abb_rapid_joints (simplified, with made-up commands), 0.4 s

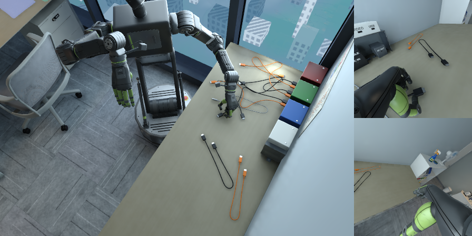R joints 123 19 -77 80 -96 101 -121, 502 -49 525, 0 0 -100, 100 0 0, 96, tips 15 -12 123, 21 106 124, 4 106 125, -13 107 122, -28 104 102. L joints -18 32 22 109 52 -56 20, 402 382 21, 18 -46 -87, -93 -37 0, 19, tips 17 -23 106, 17 -71 108, 7 -44 74, -10 -41 66, -22 -39 59. Torso joints 474. Base. Camera 1150 161 1526, -45 -3 -89, 10 99 -8
T_ROB_R: MoveAbsJ [122.6,19.0,-77.0,79.6,-96.2,100.6,-120.6], v10, fine, tool0;
T_ROB_R: g_MoveTo 96.0;
T_ROB_R: Set_thumb [14.9,-12.0,123.1];
T_ROB_R: Set_index [21.1,105.7,124.2];
T_ROB_R: Set_middle [3.9,106.3,125.3];
T_ROB_R: Set_ring [-12.5,106.7,121.6];
T_ROB_R: Set_little [-28.2,104.4,102.2];
T_ROB_L: MoveAbsJ [-17.8,31.8,21.8,108.6,52.3,-56.4,20.4], v10, fine, tool0;
T_ROB_L: g_MoveTo 19.4;
T_ROB_L: Set_thumb [16.8,-23.1,106.4];
T_ROB_L: Set_index [16.9,-71.1,107.5];
T_ROB_L: Set_middle [6.7,-43.9,73.8];
T_ROB_L: Set_ring [-9.7,-40.5,65.7];
T_ROB_L: Set_little [-21.7,-38.6,59.2];
Set_torso [474.4];
Set_base [0.0,0.0,0.0];

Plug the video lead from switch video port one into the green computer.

T_ROB_L: MoveAbsJ [-17.5,31.8,21.1,108.0,52.3,-56.3,20.2], v10, fine, tool0;
T_ROB_L: g_MoveTo 19.7;
T_ROB_L: Set_thumb [16.3,-22.3,106.2];
T_ROB_L: Set_index [16.8,-71.8,107.1];
T_ROB_L: Set_middle [6.7,-43.6,73.1];
T_ROB_L: Set_ring [-9.7,-40.2,65.3];
T_ROB_L: Set_little [-21.5,-38.6,59.3];
Set_base [0.1,0.1,0.0];
